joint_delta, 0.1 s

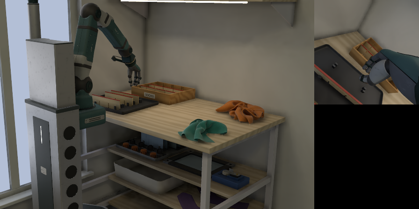R joints -15 10 121 13 8, 537 149 108, -4 8 -100, 99 15 -2, 18, tips 15 30 124, 21 64 125, 4 63 125. Torso joints 488. Base. Camera -1056 -1579 587, 70 67 -25, 70 -72 1

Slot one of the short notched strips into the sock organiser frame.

R475453565484516500t500500500i500500500m500500500
